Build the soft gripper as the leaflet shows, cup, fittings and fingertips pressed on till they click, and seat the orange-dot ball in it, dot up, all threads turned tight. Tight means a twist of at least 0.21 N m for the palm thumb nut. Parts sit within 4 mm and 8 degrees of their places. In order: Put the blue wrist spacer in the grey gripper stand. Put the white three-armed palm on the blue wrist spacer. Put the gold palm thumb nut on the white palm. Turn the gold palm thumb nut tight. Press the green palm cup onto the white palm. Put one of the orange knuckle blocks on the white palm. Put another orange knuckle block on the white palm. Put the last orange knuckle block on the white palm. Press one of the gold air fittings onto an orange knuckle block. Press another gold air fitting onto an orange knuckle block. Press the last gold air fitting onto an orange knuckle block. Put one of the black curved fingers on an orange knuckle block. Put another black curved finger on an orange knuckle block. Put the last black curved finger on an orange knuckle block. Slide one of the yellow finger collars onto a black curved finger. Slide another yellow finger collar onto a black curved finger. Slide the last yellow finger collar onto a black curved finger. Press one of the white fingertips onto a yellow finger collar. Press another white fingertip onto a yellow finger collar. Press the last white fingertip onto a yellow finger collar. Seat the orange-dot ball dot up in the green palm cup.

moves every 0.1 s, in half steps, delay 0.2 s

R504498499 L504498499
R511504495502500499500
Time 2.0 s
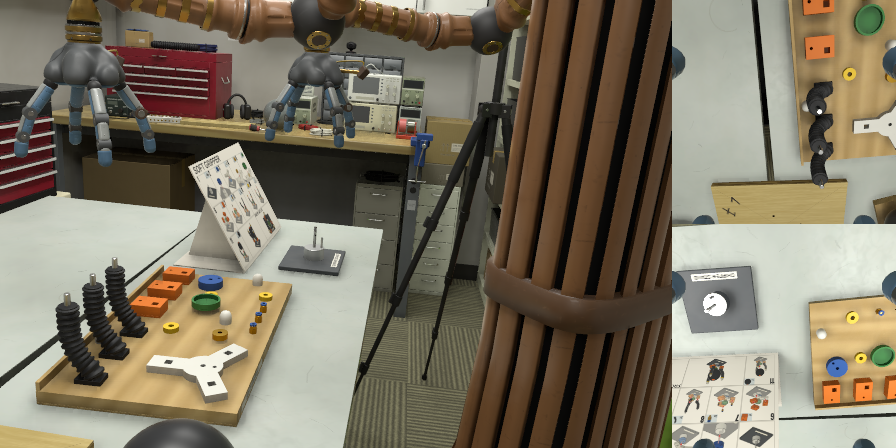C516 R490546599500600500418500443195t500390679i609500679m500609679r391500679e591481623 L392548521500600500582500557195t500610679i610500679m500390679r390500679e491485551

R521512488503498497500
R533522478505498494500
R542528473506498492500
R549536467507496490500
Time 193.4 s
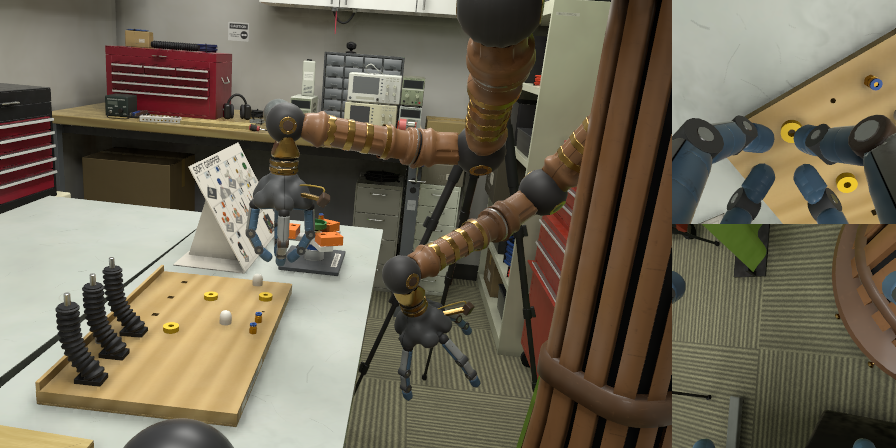C516 R572670568542585530434552446195t500390679i609500679m500609679r391500679e627570593 L477606557500600501515501401030t500525679i525500679m500475679r475500678e581544568

L481514397500470500500e451514497
L482520401500470500500e448516494
L484530407498470501500e450516492
L488544429498474501500
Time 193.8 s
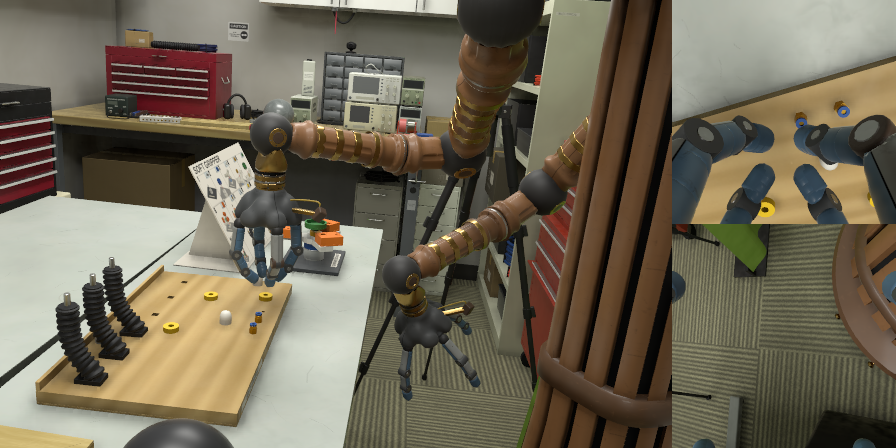C516 R572670568542585530434552446195t500390679i609500679m500609679r391500679e627570593 L473609534500600501539501408030t500525679i525500679m500475679r475500678e571546568

L491552455498480501500
L498554478498488501500
L502550493
L504538499
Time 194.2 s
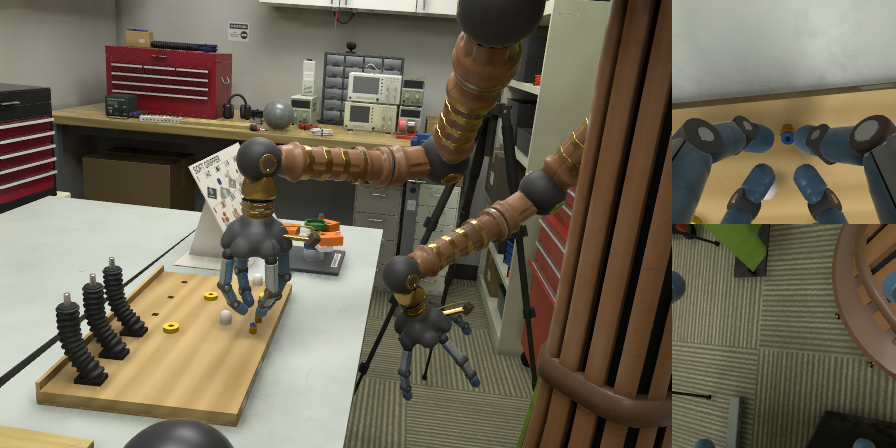C516 R572670568542585530434552446195t500390679i609500679m500609679r391500679e627570593 L469619519500600500556500417030t500525679i525500679m500475679r475500678e562550565

L502528499501500502500
L502514499
L502504499
hold
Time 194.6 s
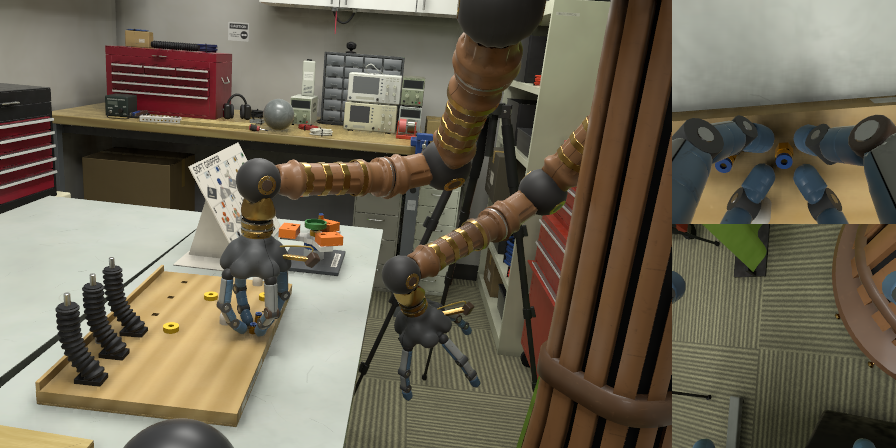C516 R572670568542585530434552446195t500390679i609500679m500609679r391500679e627570593 L469629518500600500558500419030t500525679i525500679m500475679r475500678e563552563

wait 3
Lt500496500i495500500m500505500r503500501
Lt500495500i494500500r504500501
Lt500495500i494500500m500506500r505500500
Lt500495500i494500499m500506499r506500499
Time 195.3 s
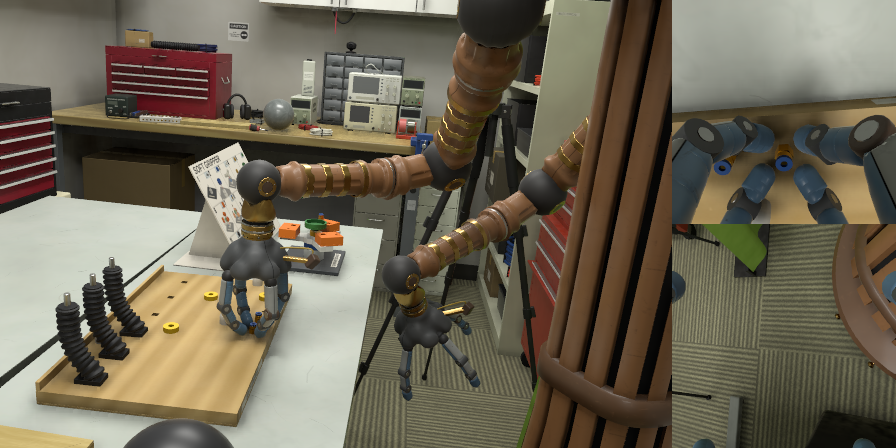C516 R572670568542585530434552446195t500390679i609500679m500609679r391500679e627570593 L469629518500600500558500419030t500525679i524500679m500476679r475500678e563553563

Lt500495500i494500499m500506499r506500499
Lt500495500i494500500m500505500r505500500
Lt500495500i495500500m500504500r505500500
Lt500499499i498500499m500502499r502500499
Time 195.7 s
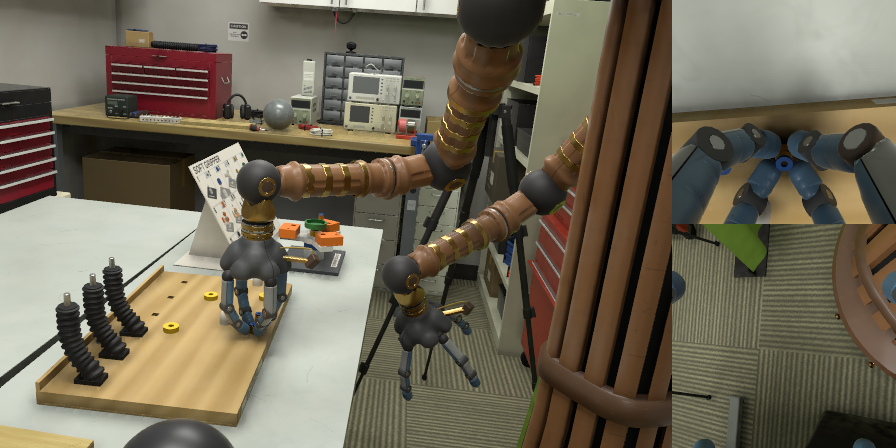C516 R572670568542585530434552446195t500390679i609500679m500609679r391500679e627570593 L469629518500600500558500419016t500518679i517500679m500483679r481500679e563553563

Lt500494496i491500494m500509494r509500494
Lt500489493i484500489m500516490r516500490
L502496499t500487493i481500488m500518489r518499489
L502490499t500488493i482500489
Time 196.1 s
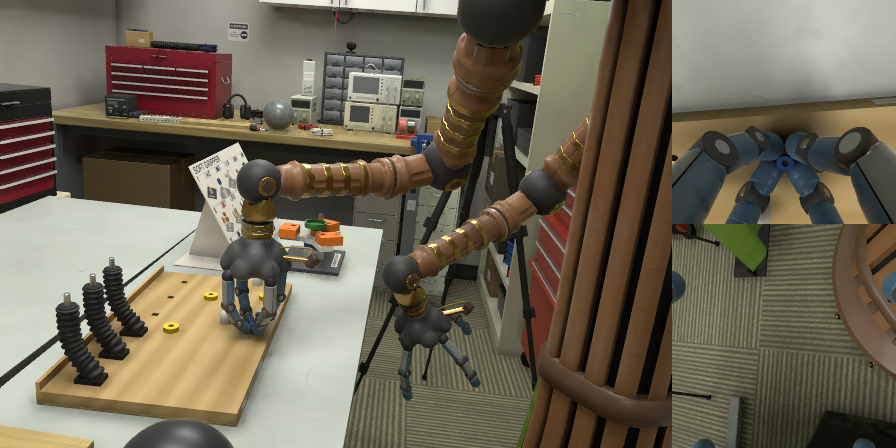C516 R572670568542585530434552446195t500390679i609500679m500609679r391500679e627570593 L469629518500600500558500419010t500515679i514500679m500486679r484500679e563553563

L502486499
L502484499r517500490e496492507
L502478499e496490507
L502470501500504500500e500492506
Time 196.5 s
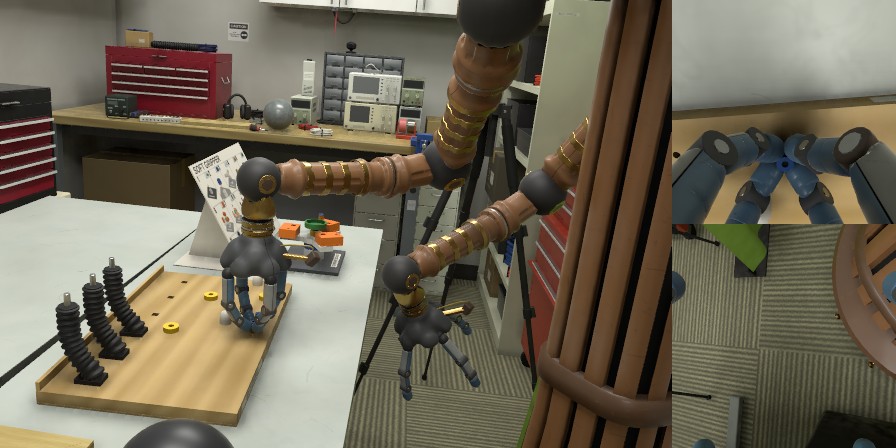C516 R572670568542585530434552446195t500390679i609500679m500609679r391500679e627570593 L469628518500600500558500419008t500514678i513500678m500486678r485500678e563552563

L503462512500508500500
L504458530500512500500
L505456546500516500500
L506458565500520500500
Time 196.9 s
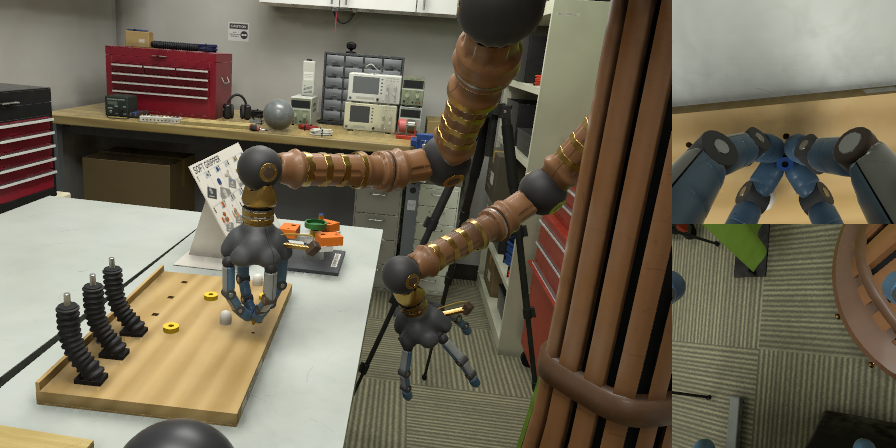C516 R572670568542585530434552446195t500390679i609500679m500609679r391500679e627570593 L469623518500600500556500417008t500514678i513500678m500486678r485500678e563550565

L508460579500522500500
L509464589500524500500e528476517
L509466595500526500500
L508468600500526500500
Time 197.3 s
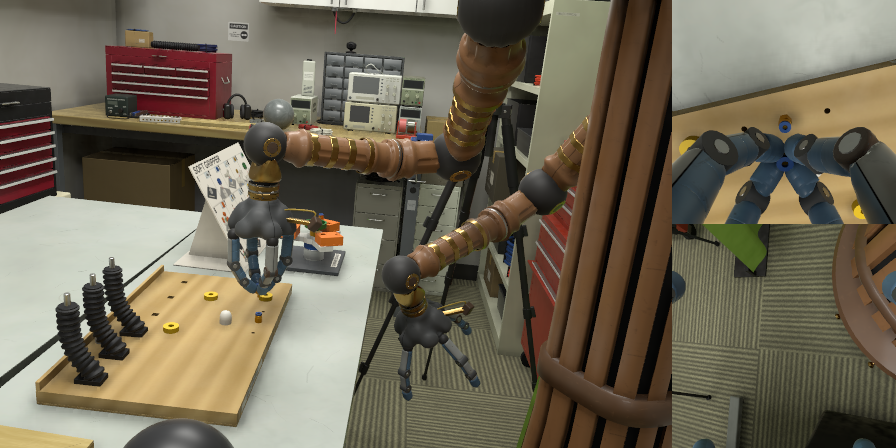C516 R572670568542585530434552446195t500390679i609500679m500609679r391500679e627570592 L470613533500600500543500410008t500514678i513500678m500486678r485500678e569547567

L508470602500526500500
L508472600502526499500e515476515
L508472600502526499500e509474516
L508472600502526499500e506478513
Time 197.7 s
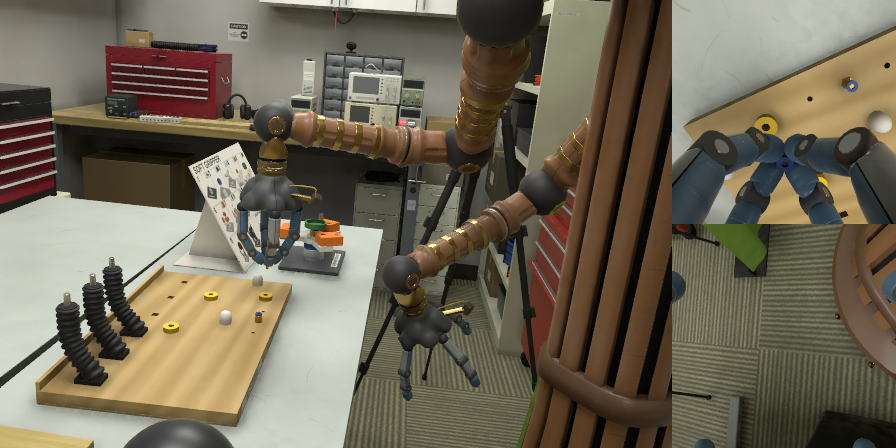C516 R572670568542585530434552446195t500390679i609500679m500609679r391500679e627570593 L472606555500600499524499403008t500514678i513500678m500486678r485500678e575543569

L508472600500526500500e504478513
L508470600500526500500e500476515
L508470600502526499500e496476516
L508472600502526501500e492474517
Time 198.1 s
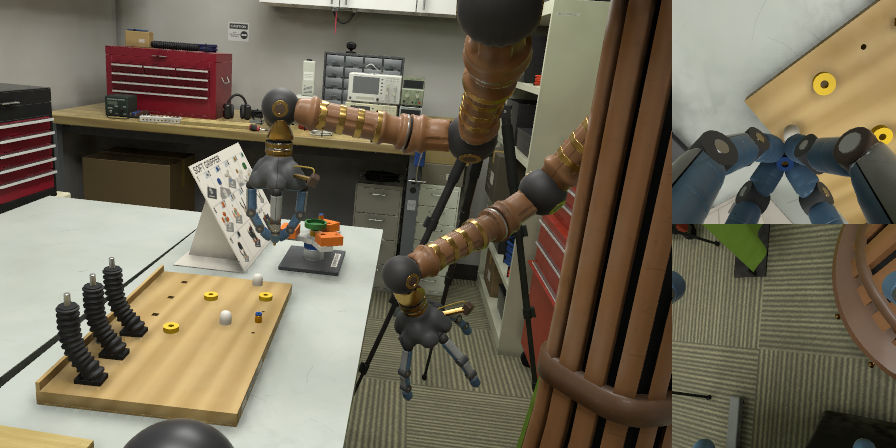C516 R572670568542585530434552446195t500390679i609500679m500609679r391500679e627570593 L473600578500600499504499400008t500514678i513500678m500487678r485500678e577538573

L508472600502526501500e488474518
L508472600502526499500e485472519
L507474598502526499500e480470518
L507478596502524501500e478472517
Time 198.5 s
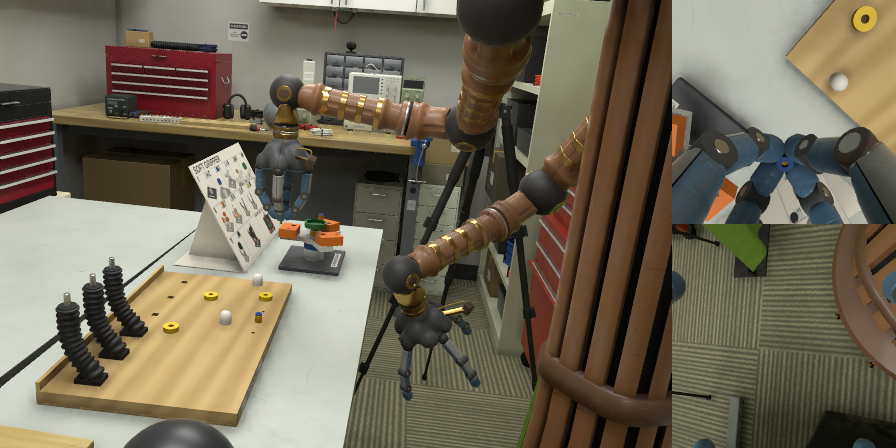C516 R572670568542585530434552446195t500390679i609500679m500609679r391500679e627570593 L475594601500600499483499401008t500514678i513500678m500487678r485500678e576532576

L508484593502522501500e475476515
L507494583502522501500e473480514
L506508565502518501500
L503524541504514499500
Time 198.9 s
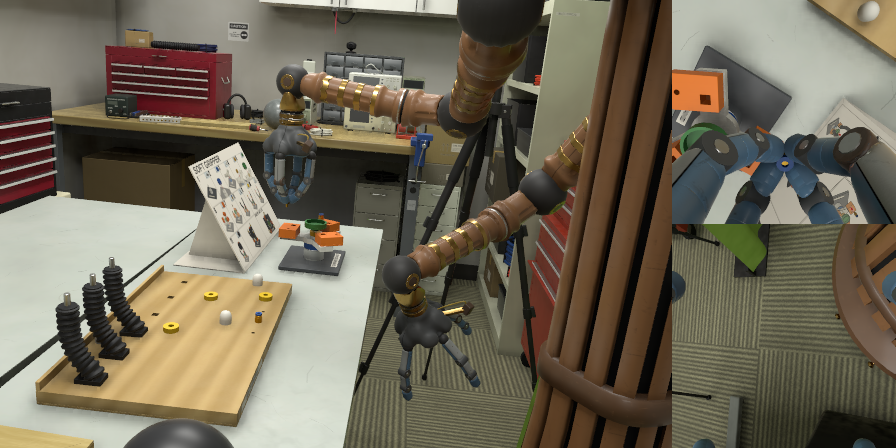C516 R572670568542585530434552446195t500390679i609500679m500609679r391500679e627570593 L476589622500600499465499406008t500514678i513500678m500487678r485500678e571526580

L502534520504510499500
L502532506
L502522499m499517489r516500490
L501510498
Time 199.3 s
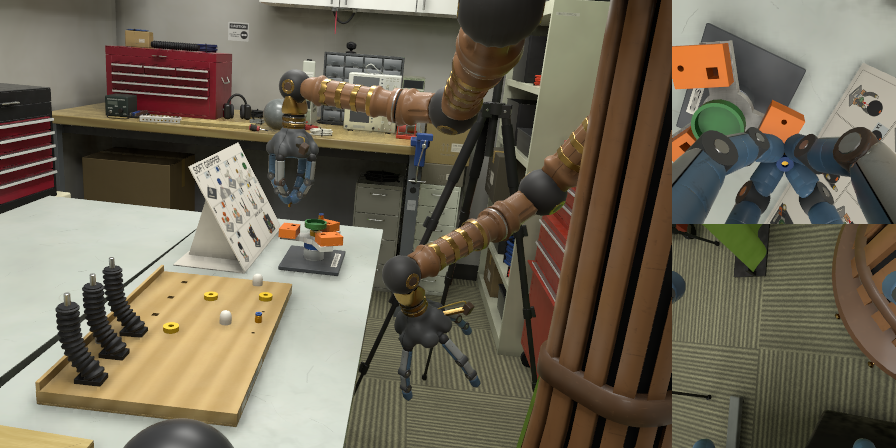C516 R572670568542586530434552446195t500390679i609500679m500609679r391500679e627570593 L477593633500600499455499411008t500514678i513500678m500487678r485500678e567525581

hold
hold
L499500498
L499504498
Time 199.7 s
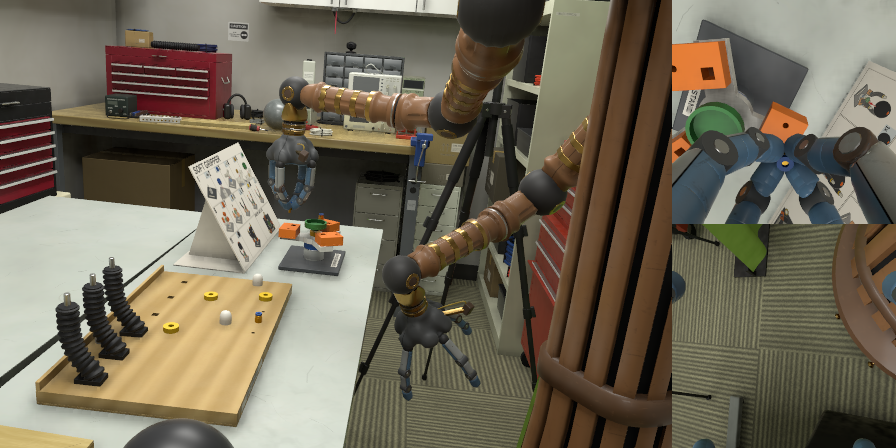C516 R572670568542585530434552446195t500390679i609500679m500609679r391500679e627570593 L477597634500600500454500411008t500514678i513500678m500487678r485501678e567527580

L501508498
L501510498
L501508498
L501508498
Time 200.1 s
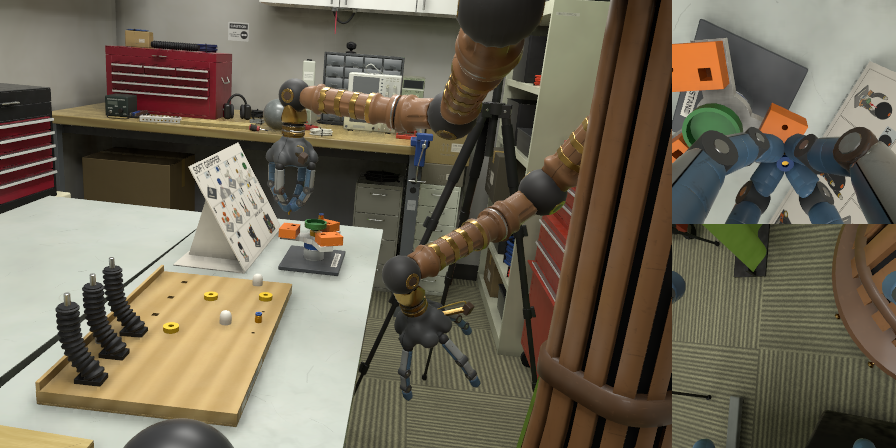C516 R572670568542585530434552446195t500390679i609500679m500609679r391500679e627570593 L477598633500600500454500411008t500514678i513500678m500487678r485501678e567527580

L501508498
L501508498
L501508498
L501508498e494498502
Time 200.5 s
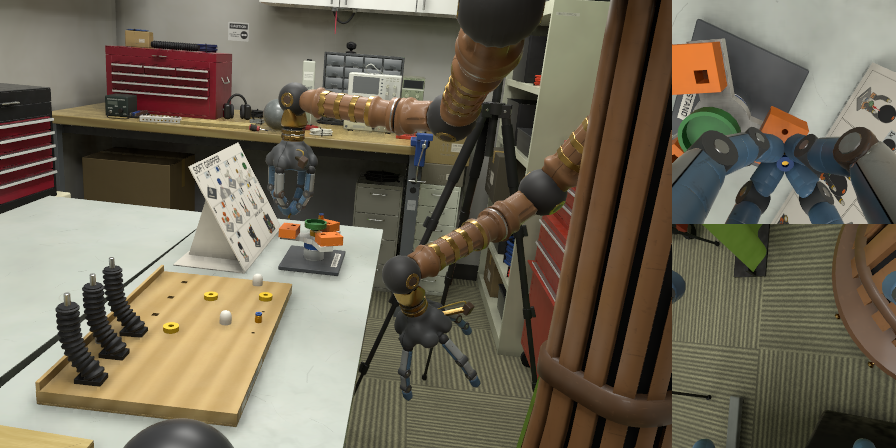C516 R572670568542585530434552446195t500390679i609500679m500609679r391500679e627570593 L477601633500600500454500411008t500514678i513500678m500487678r485501678e566529579

L501508498e494498502
L501508498e494502500
L501510498e493504498
L501508498
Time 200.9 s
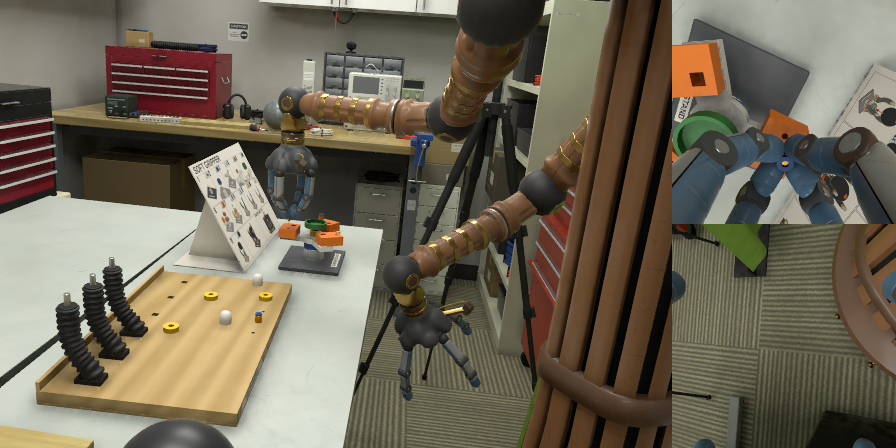C516 R572670568542585530434552446195t500390679i609500679m500609679r391500679e627570593 L477603633500600500454500411008t500514678i513500678m500487678r485501678e566529579

L501508498
L501508498
L501508498
L501508498
